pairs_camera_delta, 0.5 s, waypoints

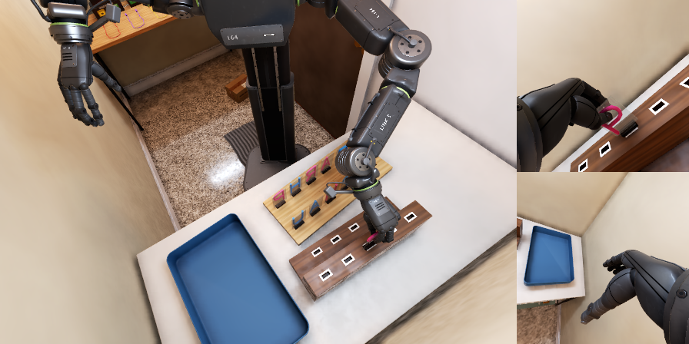R -316 -143 530, 14 53 84, -11 85 -51, 81, tips 13 -10 103, 18 89 104, 3 90 105, -11 90 102, -24 88 86. L 294 159 630, 26 69 67, -39 -56 73, 1, tips 14 -32 104, 21 -46 106, 5 -46 105, -9 -36 47, -18 -35 42. Base. Camera 865, -14 -53 -84

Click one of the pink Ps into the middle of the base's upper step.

R: position x=+0 y=+1 z=+0 | L: position x=-4 y=-15 z=-16 rotation rx=+0.3 ry=+0.1 rz=+0.5 grip=+30 thumb thumb_x=-1 thumb_y=+18 thumb_z=+1 index index_x=+0 index_y=-17 index_z=-1 middle middle_x=+0 middle_y=-17 middle_z=+0 ring ring_x=+0 ring_y=+2 ring_z=+5 little little_x=+0 little_y=+2 little_z=+4 | base forward=+0 left=+0 turn_left=+0.0
